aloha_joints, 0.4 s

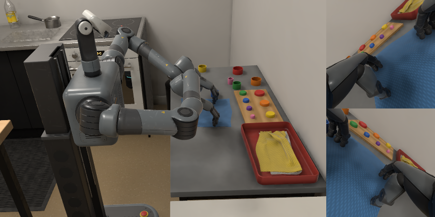R joints 80 18 -70 91 -136 93 -89, 484 142 17, 1 0 -100, 99 -10 1, 67, tips 17 5 124, 27 89 125, 6 89 125, -16 89 121. L joints 11 101 -32 132 51 -41 58, 508 326 16, 1 1 -100, -100 8 -1, 68, tips 17 -5 124, 27 -88 125, 6 -89 124, -16 -89 121. Torso joints 543. Base. Camera 353 -1098 829, -4 86 -51, 100 1 -7
[0.199, 1.763, -0.554, 2.296, 0.887, -0.720, 1.005, 0.70, 0.017, -0.005, 0.124, 0.027, -0.088, 0.125, 0.006, -0.089, 0.124, -0.016, -0.089, 0.121, 1.401, 0.316, -1.227, 1.584, -2.379, 1.626, -1.560, 0.70, 0.017, 0.005, 0.124, 0.027, 0.089, 0.125, 0.006, 0.089, 0.125, -0.016, 0.089, 0.121, 0.543, 0.000, 0.000, 0.000]

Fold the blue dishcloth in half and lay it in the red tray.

[0.199, 1.759, -0.557, 2.294, 0.891, -0.721, 1.000, 0.49, 0.017, -0.010, 0.124, 0.027, -0.082, 0.125, 0.006, -0.084, 0.125, -0.016, -0.081, 0.121, 1.401, 0.313, -1.229, 1.578, -2.375, 1.625, -1.565, 0.06, 0.020, 0.050, 0.114, 0.025, 0.060, 0.121, 0.006, 0.072, 0.122, -0.015, 0.078, 0.121, 0.543, 0.000, 0.000, 0.000]
